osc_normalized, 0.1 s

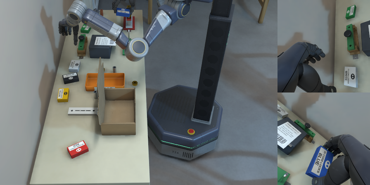R 406 65 176, 19 7 -98, 91 37 21, 70, tips 14 5 124, 21 89 125, 3 90 125, -12 89 122, -27 83 111. L 554 397 192, 9 7 -99, -72 69 -2, 76, tips 15 -1 124, 21 -92 125, 4 -92 125, -13 -92 122, -28 -92 108. Base. Camera -162 1611 1140, 21 -69 -69, -96 -30 0

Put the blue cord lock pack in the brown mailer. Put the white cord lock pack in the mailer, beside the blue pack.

[0.000, 0.000, 0.000, 0.000, 0.000, 0.000, -0.15, 0.000, 0.000, 0.000, 0.000, 0.000, 0.000, 0.000, 0.000, 0.000, 0.000, 0.000, 0.000, 0.000, 0.000, 0.000, 0.003, -0.003, -0.051, -0.018, -0.004, 0.100, -0.61, 0.000, 0.000, 0.000, 0.000, 0.000, 0.000, 0.000, 0.000, 0.000, 0.000, 0.000, 0.000, 0.000, 0.000, 0.000, 0.000, 0.000, 0.000]
